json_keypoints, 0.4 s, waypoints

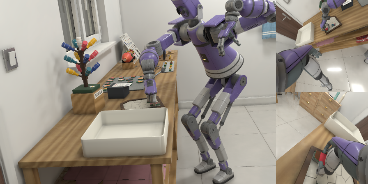R 598 201 24, -6 -8 -100, 55 83 -10, 20, tips 17 22 107, 17 69 108, 6 45 63, -10 42 56. L 231 413 285, -27 18 -94, -94 16 30, 96, tips 15 12 123, 21 -106 124, 4 -106 125, -12 -107 122. Base. Camera 1460 1577 560, -47 -84 -27, -85 51 -11
{"right": {"points": [605.0, 210.4, 143.0, 587.2, 184.7, 25.5, 609.0, 217.4, 21.6], "thumb": [17.2, 22.3, 107.3], "index": [16.9, 68.9, 108.4], "middle": [6.1, 44.7, 63.0], "ring": [-10.3, 42.5, 55.5]}, "left": {"points": [264.0, 390.5, 398.3, 177.0, 422.1, 302.4, 285.9, 403.0, 267.4], "thumb": [15.1, 12.0, 123.1], "index": [21.1, -105.7, 124.2], "middle": [4.0, -106.2, 125.3], "ring": [-12.5, -106.9, 121.5]}, "base": [0.0, 0.0, 0.000]}

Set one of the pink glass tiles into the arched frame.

{"right": {"points": [605.4, 209.2, 138.5, 591.6, 189.6, 20.3, 605.3, 210.1, 17.9], "thumb": [17.4, 30.5, 104.3], "index": [18.7, 58.1, 104.2], "middle": [6.1, 44.7, 62.9]}, "left": {"points": [263.0, 390.6, 398.5, 176.5, 422.2, 302.2, 285.7, 403.5, 267.8]}, "base": [0.0, -0.1, 0.000]}
